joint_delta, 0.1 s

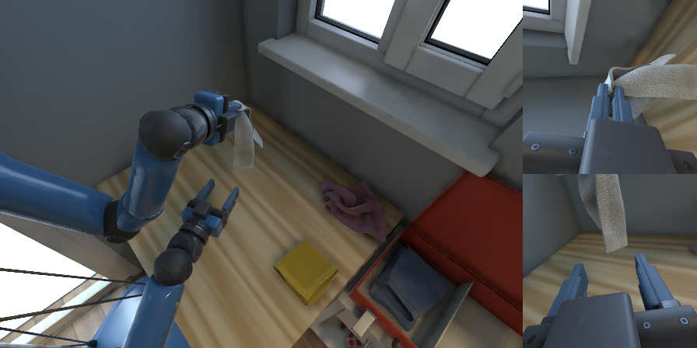R joints -32 -16 125 -11 -25 10, 485 17 922, 88 46 -11, 46 -89 0, 61. L joints -36 29 122 -53 -100 -65, 579 66 1105, 82 37 -44, -40 -18 -90, 7. Torso joints 577. Base. Camera 327 -321 1472, 39 45 -80, 75 -66 -1

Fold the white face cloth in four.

L499499500499502500499 B500500500
